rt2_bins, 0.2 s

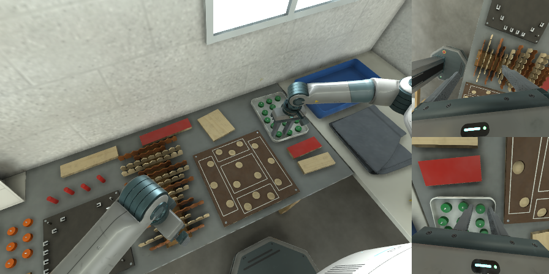R 622 -226 23, 0 0 -100, 24 97 0, 44. L 405 360 218, 0 0 -100, 90 43 0, 128. Base. Camera 245 292 880, 50 -19 -85, -41 -91 -3

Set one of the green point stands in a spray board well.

0 128 128 128 128 128 128 220 128 128 128 128 128 128 0 128 128 128
